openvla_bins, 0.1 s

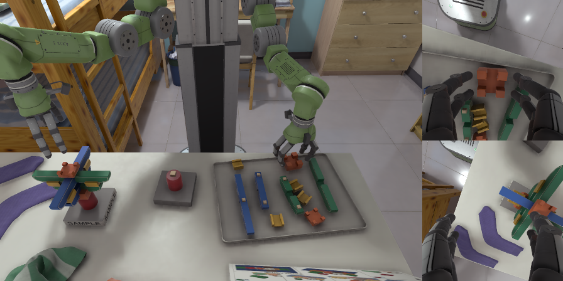R -433 -18 707, 3 73 69, 44 61 -66, 126, tips 18 -74 147, 18 74 147, -18 74 147, -18 -74 147. L 275 55 865, 3 73 69, 97 -19 15, 71, tips 18 43 147, 18 -43 147, -18 -43 147, -18 43 147. Base. Camera 688, -3 -73 -69

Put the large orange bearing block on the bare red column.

128 128 128 128 128 128 255 128 128 128 128 128 128 128 128 128 128 128 128 127 129 128 128 125 125 143 128 128 128 128 128 128 128 128 128 128 128 128 128 128 128
